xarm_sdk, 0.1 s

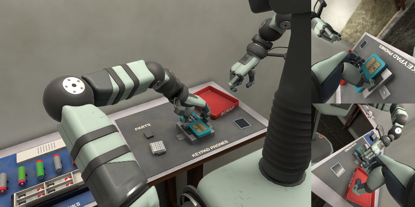R 415 -244 109, 1 1 -100, 1 100 1, 24, tips 13 14 91, 13 65 91, 5 36 62, -8 34 56. L 416 -74 45, -1 0 -100, 1 100 0, 59, tips 13 -4 105, 18 -75 105, 3 -75 105, -10 -76 102. Base. Camera -126 277 569, 76 -31 -57, -43 -90 -8
right.set_servo_cartesian([415.5, -244.5, 109.2, 179.4, 0.3, 179.3])
right.set_gripper_position(256)
right.move_thumb(13.0, 13.7, 90.7)
right.move_index(13.4, 64.6, 91.1)
right.move_middle(4.7, 36.5, 62.3)
right.move_ring(-8.5, 33.9, 55.9)
left.set_servo_cartesian([415.6, -73.9, 45.5, 179.9, -0.5, 179.5])
left.set_gripper_position(619)
left.move_thumb(12.7, -3.7, 104.7)
left.move_index(17.6, -74.9, 105.5)
left.move_middle(3.5, -75.2, 105.2)
left.move_ring(-10.4, -75.9, 102.1)
base.move(0.0, 0.0, 0.0)

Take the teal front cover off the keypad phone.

right.set_gripper_position(255)
right.move_thumb(13.1, 13.6, 90.7)
right.move_index(13.4, 64.8, 91.2)
right.move_middle(4.7, 36.5, 62.2)
right.move_ring(-7.7, 33.9, 55.4)
left.set_servo_cartesian([415.3, -74.3, 37.8, 179.9, -0.5, 179.5])
left.set_gripper_position(626)
left.move_thumb(12.9, -3.0, 104.6)
left.move_index(17.6, -75.5, 105.4)
left.move_middle(3.5, -75.4, 105.2)
left.move_ring(-10.4, -75.7, 102.1)
